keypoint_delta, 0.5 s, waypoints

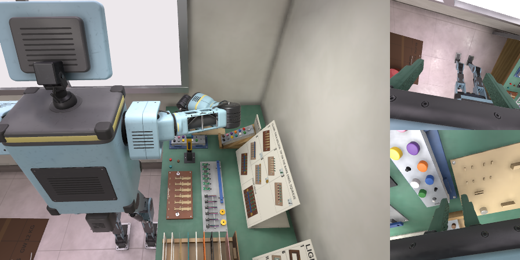R 22 1077 897, 33 94 1, -2 0 100, 24. L -693 671 970, 0 100 0, 100 0 3, 110. Base. Camera 1146, 0 77 64, 100 0 0

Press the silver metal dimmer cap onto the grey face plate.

R659506569423515500422514500 L500500500 B500500500
